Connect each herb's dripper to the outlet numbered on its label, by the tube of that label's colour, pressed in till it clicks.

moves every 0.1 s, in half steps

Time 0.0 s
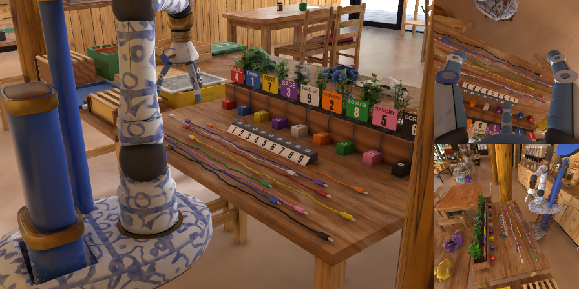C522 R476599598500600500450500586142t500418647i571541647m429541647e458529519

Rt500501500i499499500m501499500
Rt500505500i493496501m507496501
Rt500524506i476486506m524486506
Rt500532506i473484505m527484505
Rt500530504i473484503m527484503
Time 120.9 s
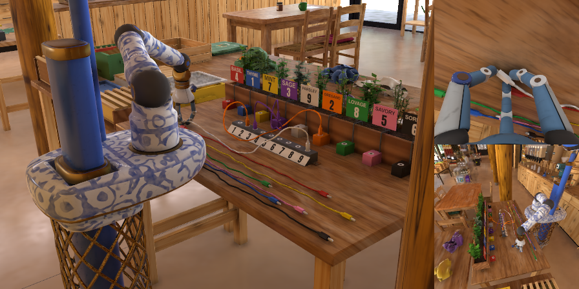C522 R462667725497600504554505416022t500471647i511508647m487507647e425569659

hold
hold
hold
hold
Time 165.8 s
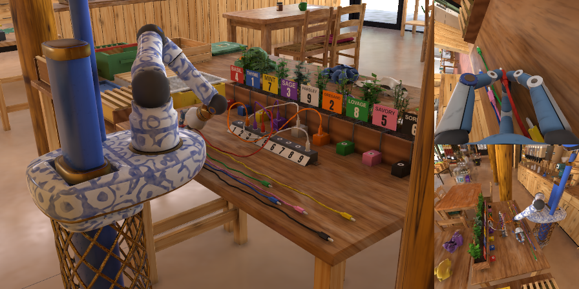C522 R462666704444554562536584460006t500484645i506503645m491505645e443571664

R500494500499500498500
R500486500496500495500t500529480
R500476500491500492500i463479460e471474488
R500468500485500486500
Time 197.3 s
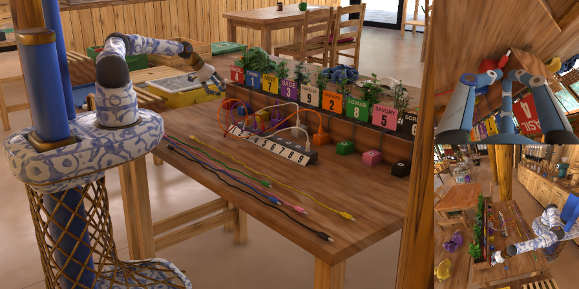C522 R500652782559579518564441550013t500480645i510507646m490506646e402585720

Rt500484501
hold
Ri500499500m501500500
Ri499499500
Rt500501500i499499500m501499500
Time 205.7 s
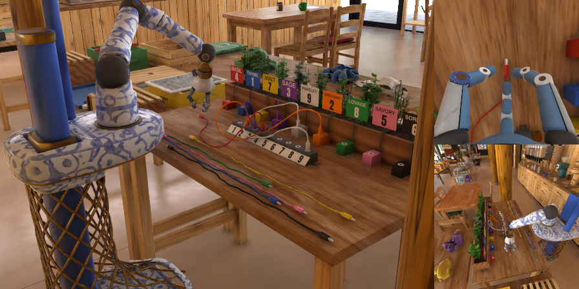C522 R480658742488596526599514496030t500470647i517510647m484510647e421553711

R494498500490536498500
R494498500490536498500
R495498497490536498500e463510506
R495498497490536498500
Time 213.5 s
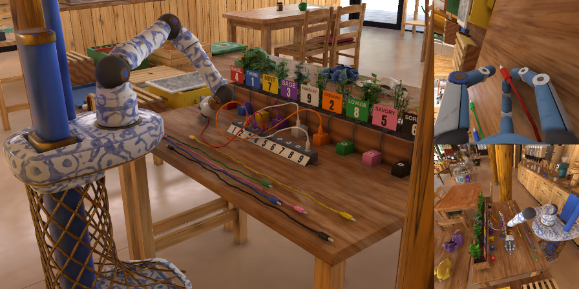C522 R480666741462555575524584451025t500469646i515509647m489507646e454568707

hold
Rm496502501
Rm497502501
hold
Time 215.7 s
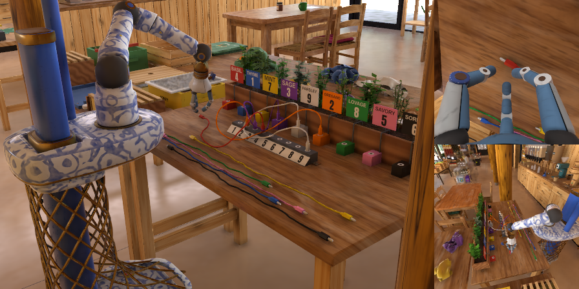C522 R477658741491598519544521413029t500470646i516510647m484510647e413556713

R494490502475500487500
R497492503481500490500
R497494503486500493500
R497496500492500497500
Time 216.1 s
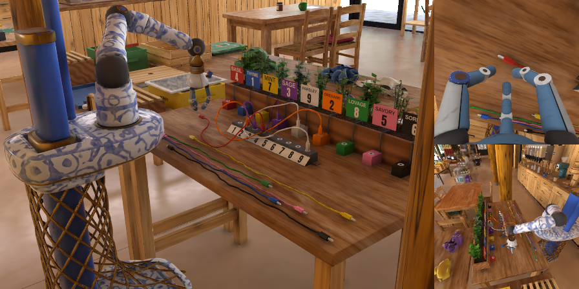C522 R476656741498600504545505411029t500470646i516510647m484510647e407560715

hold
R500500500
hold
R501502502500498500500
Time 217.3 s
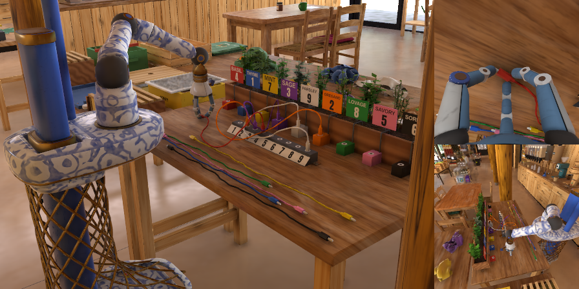C522 R479667742499600503551503414029t500470646i516510647m484510647e411567717

R500510500t500500501
R500510500
hold
R502506499498500501500t500499501
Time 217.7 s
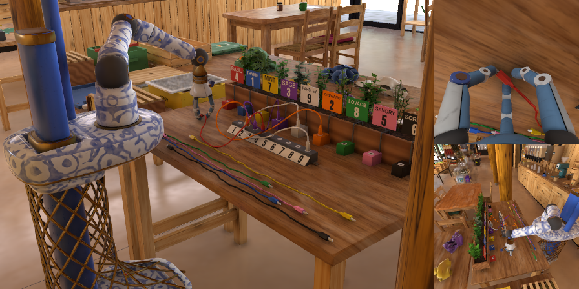C522 R479668743499600504551504414029t500471646i516510647m483510647e411568718

hold
Rt500498501
hold
Rt500497501
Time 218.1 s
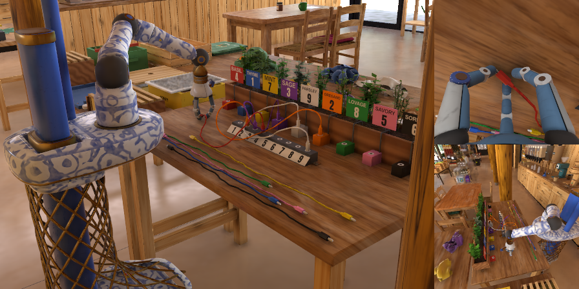C522 R479668743498600503551504414029t500470647i516510647m483510647e412568718

Ri497498500m503498500
hold
Rt500498500i497498500
Rt500499500i497498500m503498500
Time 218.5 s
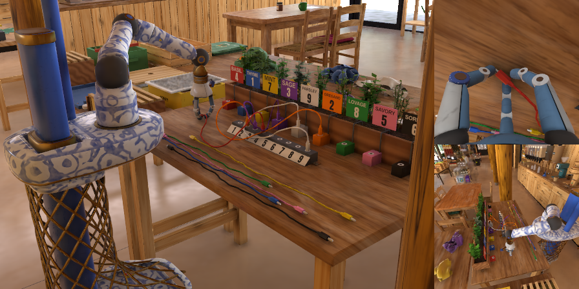C522 R479668742498600503551504414026t500469646i513508647m485508647e412568718

Rm503498500
Rt500501501
Rt500502501m504499500
R500506500m504499500
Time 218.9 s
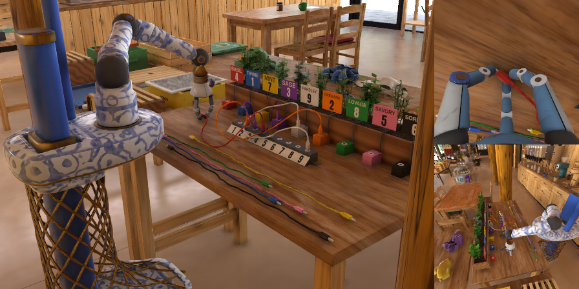C522 R479667742498600503551504414024t500470647i512507647m486508648e412568718

Rt500502501m505498499
Rt500502500i499500499
hold
Rt500500499i498499498m504498498
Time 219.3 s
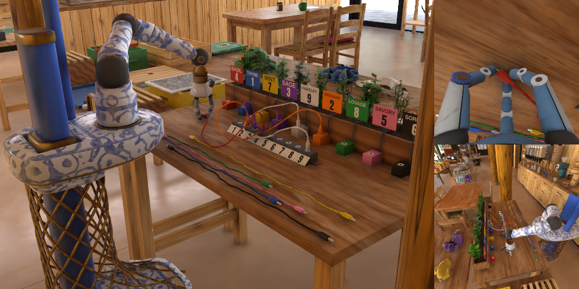C522 R479667742498600503551504414023t500471647i513507647m488508648e412568718

Ri497499498
R502506499501500502500t500499499i496499498
R503504497512500508500i496499499m504498499
R503502495525500513500
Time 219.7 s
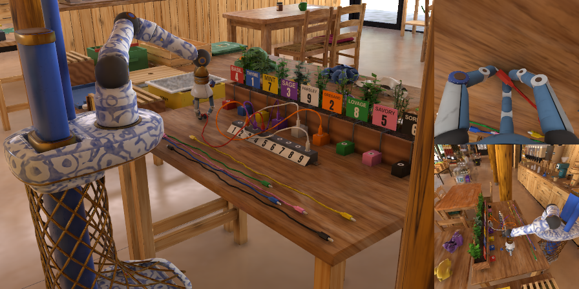C522 R479668742494599509551511415021t500470646i511506646m490506646e414566717

R503500495531500518500t500500501i501500501
R505498496533500519500i502500502e559474486
R505498496533500519500i502501502
R503498495533500519500
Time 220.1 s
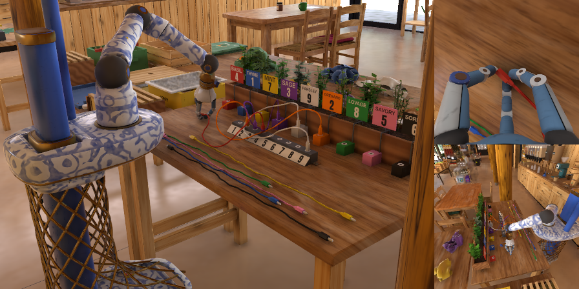C522 R480667742481593532548537420020t500470647i512506647m491506647e425560714

R503500495533500519500i501502501
R503500495533500519500
R503498495531500521500i500503500e566510485
R505498493531500521500i501503500
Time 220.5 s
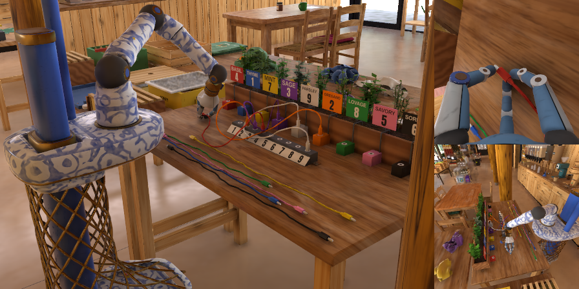C522 R480666741469580552541560431021t500470647i513508648m492506647e439560711

R503500495533500519500
R503500495534500521500i499499499
R503500495534500521500i499498499e565536481
R503500495530500519500
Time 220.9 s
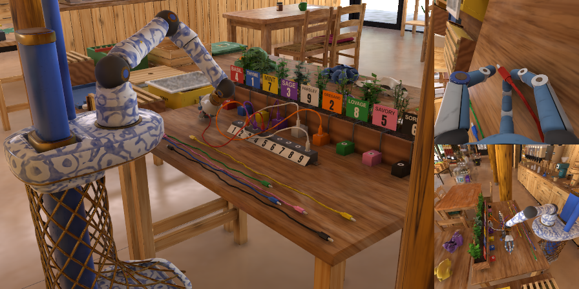C522 R480666741459560569531580448021t500470647i513508647m492506646e452565707

R502500496519500513500
hold
Ri499499500
hold
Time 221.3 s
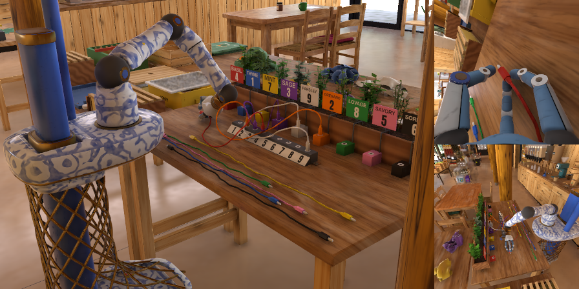C522 R480666741457554572528584453020t500470647i512508647m492506646e457568705

R500500500
hold
hold
Rt500503500i497498500m502498500
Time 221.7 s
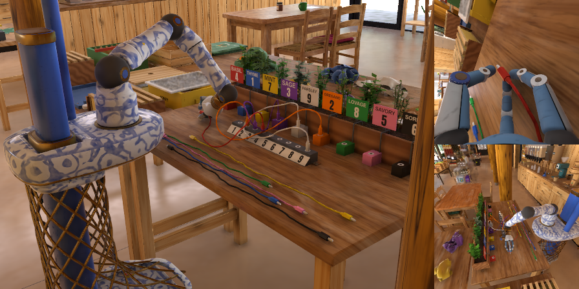C522 R480666741457554572528584453020t500470647i512507647m492506646e457568705

Rt500505500i495497500m504497500
R500494500499500498500t500505500
R500488500497500497500t500505500i494497499m503498500
R500478500489500494500t500505500i494497499
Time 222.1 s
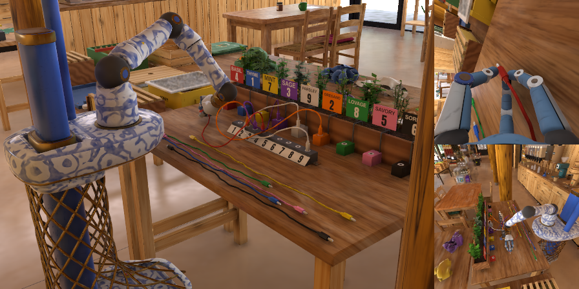C522 R481665741458556572528583452012t500475647i509505648m494503647e456567705

R498468501482500489500t500506500i498499499
R498458501477500486500t500507497i490494494m510495494
R498454501474500485500t500519490i474485479m526486479e437448507
R500456503477500486500t500530480i463478461m537479461
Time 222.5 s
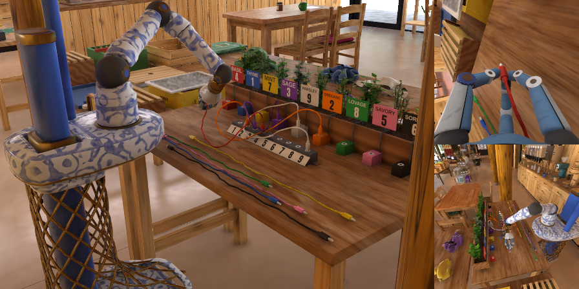C522 R481657740463569562535572440006t500480646i507504647m495501646e446556706

R498460504480500489500t500532478i461477456m539479456
R500476500489500494500t500529481i463479461m537481461
R500490500t500523487i468482470m532484471
Rt500521489i470483473m530485474
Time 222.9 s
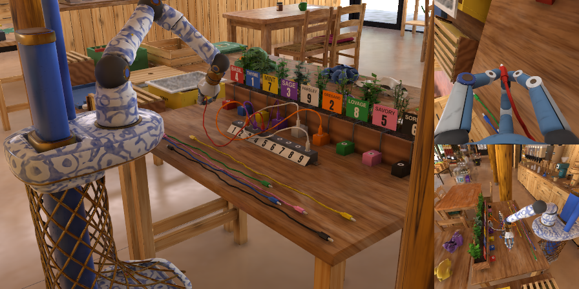C522 R481652740468577555539564434003t500481645i506503646m496500645e439551706

hold
R500498500499498498500m530485473
R504494505496492498500
R508486509492484497500
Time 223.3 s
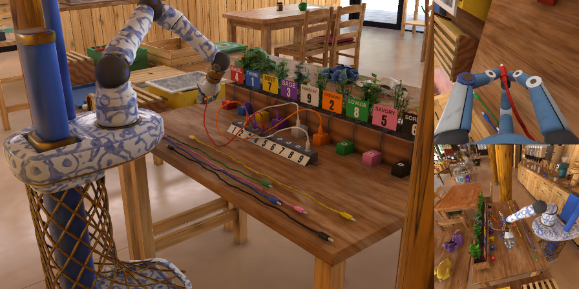C522 R481651741466578553542563434004t500481645i506503646m496500645e439551706

R512480514489476494500
R514474519487470491500
R517470522484464487500e494516511
R519468526484460487500e498522513
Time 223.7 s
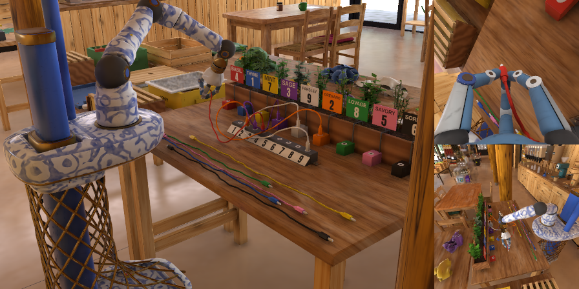C522 R484646745462586535561552441004t500481645i506503646m496500645e438552707

R519470528484460485500e500522513
R518474527486458483500e502522511
R518478527487458482500e504524510
R518480527489458481500t500523487i468482470m532484469e504526510
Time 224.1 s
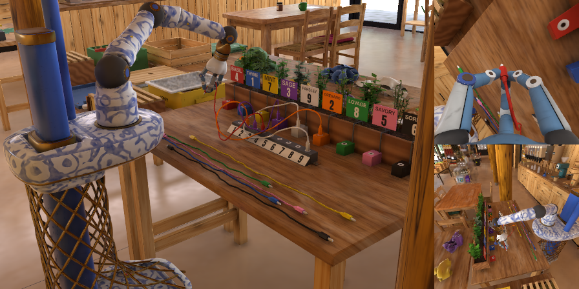C522 R488641750465593514583537458004t500481645i506503646m496500645e438557710

R518480527491458481500t500521489i470483473m531485472e504524510
R516480528493458480500t500523487i468482470m532484469
R518484527494456478500t500524486i468482471m531484471
R518484527496456480500
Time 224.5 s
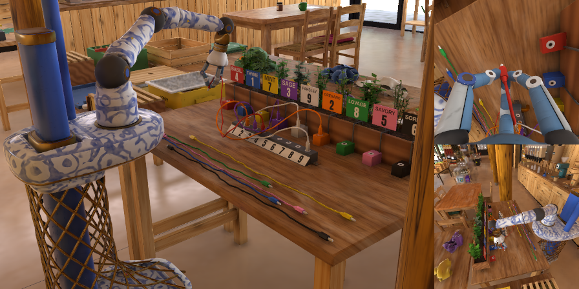C522 R493637755478597499596522485004t500481645i506503646m496500645e439562711

R517484525496458480500t500527484i465480466m534483466
R518486524497458479500t500524487i468482471m531484471
R517486525502458477500t500522487i470483473m530485473
R517486525502458477500
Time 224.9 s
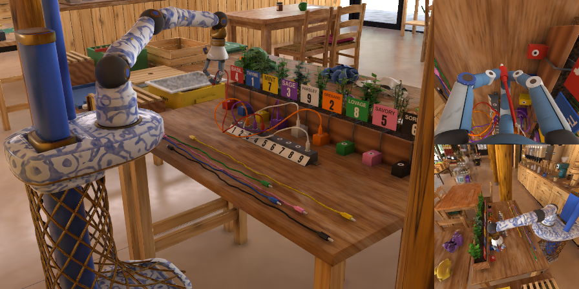C522 R497634760494600494599507516004t500481645i506503646m496500645e438564713

R517484525504456478500
R518486527504456478500e474498507
R521490524506458479500
R521496527509458479500
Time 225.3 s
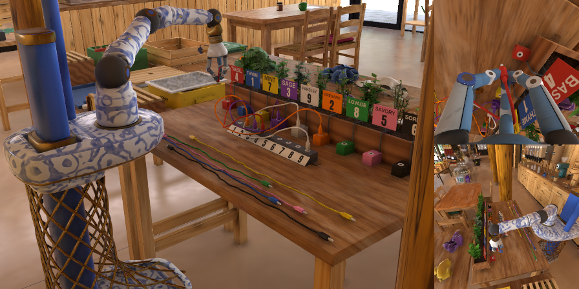C522 R501632766511599498588491546004t500481645i506503646m496500645e434564714

R525510529510460481500
R526528533510466481500t500525485i467481468m533483468
R527552532508480485500t500528483i464479463m536482463
R524568524506492492500t500531480i461478458m538480458
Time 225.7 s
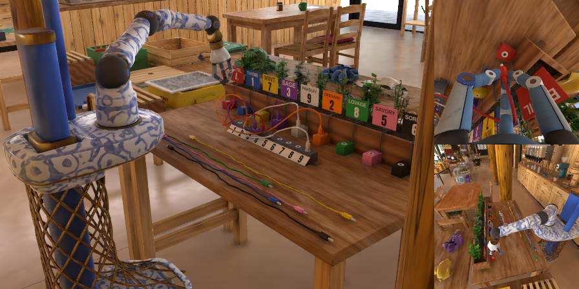C522 R507639772522597507576479562003t500481645i506503646m496500645e432565715

R520564514505498493500
R513548509505500493500
R507526505i462478458m538481458
Rt500529482i464479462m536482462
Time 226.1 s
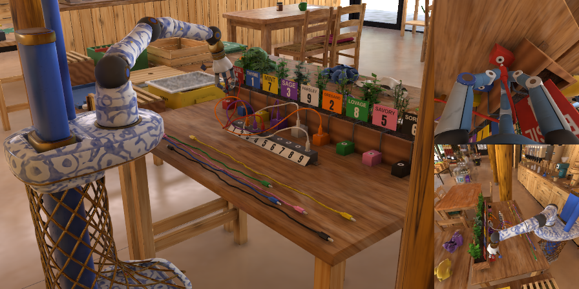C522 R510648774525596509575475562003t500481645i505503646m496499645e434571716

Rt500524487i468482471m532485471
Rt500522488i470483474m530486474
hold
Ri470483473
R499502498
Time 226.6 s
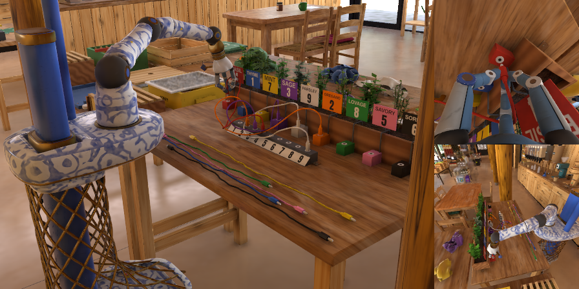C522 R510648774525596509575475562004t500481645i506503646m496500646e434571716

R496508498498500501500
R496514498497500503500
R499516498
R500514500
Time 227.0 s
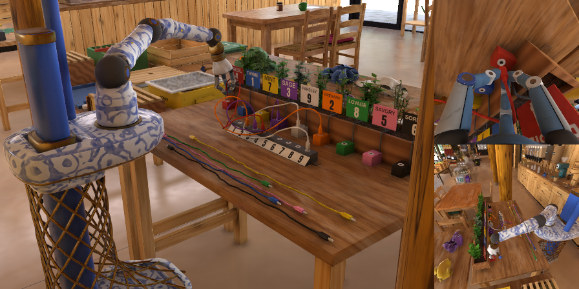C522 R509650774524597508575476562004t500481645i506503646m496500646e434573716

R502510499
R503508500
R504508499
R502508499e501510504
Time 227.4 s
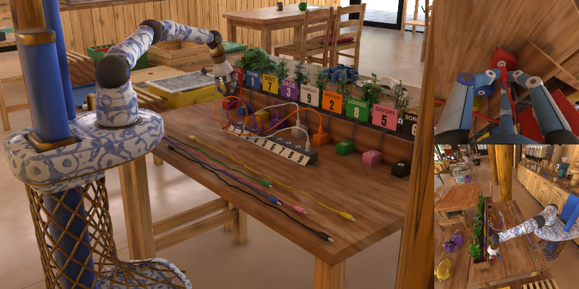C522 R510653774524597508575477562004t500481645i506503646m496500646e435574716

R500508500e497510503
R498510501
R500510500
R499512498t500525485i467481468m533483468
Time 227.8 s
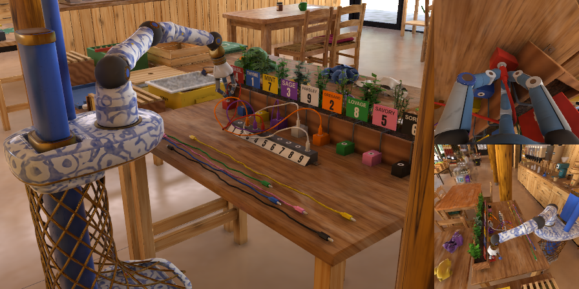C522 R510654774524597508575476562004t500481645i506503646m496500645e435576717

Rt500528483i464479463m536482463
Rt500531480i462478458m538480458
hold
hold
R497512500
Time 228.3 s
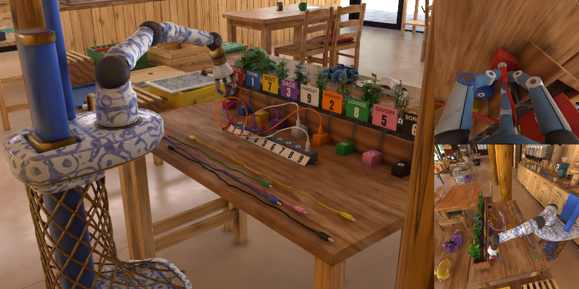C522 R510654774524597508575476562003t500482644i505504646m496500645e435576717

R497516500
R497520500
R497522500
R497524500
